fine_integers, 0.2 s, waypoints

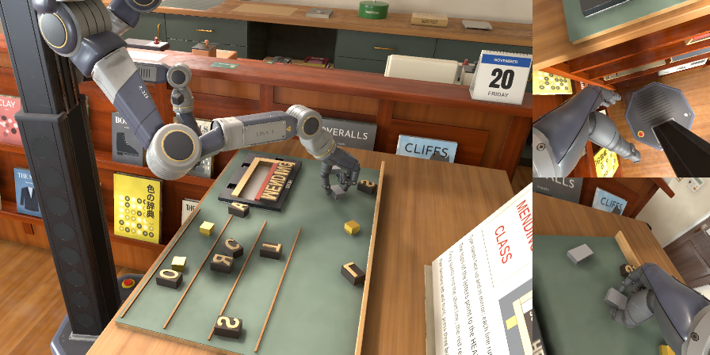R 625 -74 32, 3 1 -100, 91 42 3, 19, tips 15 22 124, 16 69 125, 6 43 73, -10 40 65, -22 39 59. L 164 126 -9, -52 -22 -82, -84 -3 54, 96, tips 15 12 123, 21 -106 124, 4 -106 125, -13 -107 122, -28 -104 102. Base. Camera 492 -1079 645, -4 86 -51, 100 6 3
62506,-7445,3231,16891,26291,347,1874,1516,2250,12409,1576,6920,12503,641,4329,7341,-981,3996,6522,-2158,3913,5901,16388,12617,-934,19100,-17262,-3351,9600,1506,1199,12309,2109,-10566,12424,400,-10619,12530,-1253,-10691,12154,-2813,-10437,10222,0,0,0

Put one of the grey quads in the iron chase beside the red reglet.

62513,-7455,3253,16897,26285,348,1474,1515,2515,12358,1516,6622,12463,637,4329,7342,-983,3997,6591,-2131,3911,5943,16384,12620,-933,19105,-17267,-3348,9600,1506,1199,12309,2109,-10565,12424,401,-10619,12530,-1253,-10691,12154,-2813,-10437,10222,8,5,0
